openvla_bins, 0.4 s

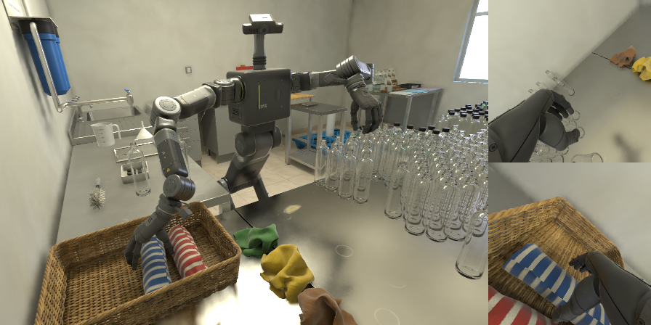R -268 281 766, 1 93 36, -86 19 -48, 94, tips 15 -7 124, 21 101 126, 4 101 125, -13 101 122, -28 101 104. L 408 -119 910, 4 92 38, -38 -34 86, 31, tips 15 -24 124, 21 -70 125, 4 -70 125, -13 -70 122, -28 -72 110. Base. Camera 604, -4 -92 -38

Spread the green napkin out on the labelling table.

129 98 117 128 127 128 248 128 128 128 128 128 128 128 128 128 128 128 128 128 128 128 128 128 128 128 128 128 82 128 128 128 128 128 128 128 128 128 128 128 128 128 128 128 128 128 128
